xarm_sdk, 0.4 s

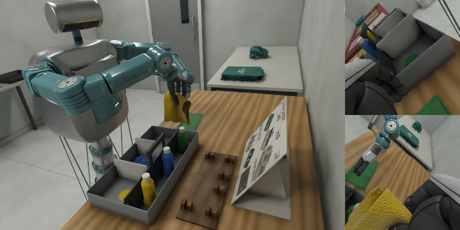R 520 -31 322, 0 2 -100, 18 98 2, 0, tips 15 33 124, 21 47 125, 3 46 125. L 400 243 90, 0 -2 -100, -7 100 -2, 45, tips 15 -17 125, 21 -77 125, 4 -76 125. Base. Camera 867 -792 678, -40 80 -45, 91 40 -9
right.set_servo_cartesian([520.3, -31.0, 321.6, 178.8, -0.1, 169.9])
right.set_gripper_position(0)
right.move_thumb(15.2, 33.2, 124.1)
right.move_index(21.5, 46.9, 124.5)
right.move_middle(3.0, 46.1, 125.3)
left.set_servo_cartesian([400.3, 243.4, 89.6, -178.8, -0.3, -176.1])
left.set_gripper_position(395)
left.move_thumb(15.3, -16.8, 124.6)
left.move_index(20.7, -76.6, 125.5)
left.move_middle(4.2, -76.2, 125.5)
base.move(0.0, 0.0, 0.0)

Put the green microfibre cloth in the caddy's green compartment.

right.set_servo_cartesian([520.7, -31.1, 321.9, 178.8, -0.1, 169.9])
right.move_thumb(18.7, 64.2, 111.0)
right.move_index(18.1, 27.3, 114.3)
right.move_middle(5.6, 36.9, 119.9)
left.set_servo_cartesian([412.3, 328.6, 66.1, -178.9, -0.2, -175.0])
left.set_gripper_position(397)
left.move_thumb(15.3, -16.9, 124.7)
left.move_index(21.0, -77.5, 124.9)
left.move_middle(4.2, -76.1, 125.5)
base.move(0.0, 0.1, 0.0)
